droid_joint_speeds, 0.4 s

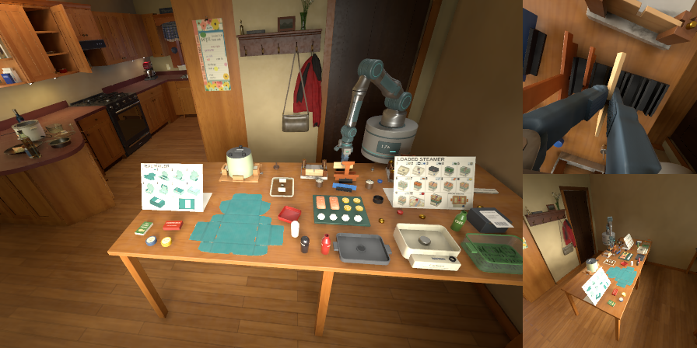R joints 41 48 123 0 8 -146, 359 -283 872, 1 -1 -100, -97 -25 -1, 5. Torso joints 318. Base. Camera 1851 -239 1730, -76 -36 -55, -38 92 -7

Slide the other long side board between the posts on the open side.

[0.36, -0.09, -0.37, -0.03, 0.48, -0.27, 1.00, 0.000, 0.000, 0.000, 0.000]
